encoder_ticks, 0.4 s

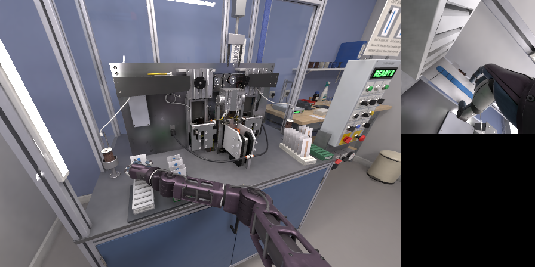R joints 65 24 -73 88 -11 -22 -12, 671 44 129, 100 1 -1, -1 100 0, 30, tips 13 10 94, 13 69 94, 5 37 54, -8 34 49, -18 33 44. Torso joints 623. Base. Head -20 26. Camera 138 -33 496, 85 -31 -44, -34 -94 0
2788,2326,1213,3046,1925,1798,1906,30,13,10,94,13,69,94,5,37,54,-8,34,49,-18,33,44,623,0,0,2048,1820,2341

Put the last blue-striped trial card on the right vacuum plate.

2852,2420,1182,3271,2015,1650,1890,15,13,12,94,13,65,94,5,37,54,-8,35,47,-18,34,44,623,0,0,2048,1820,2341
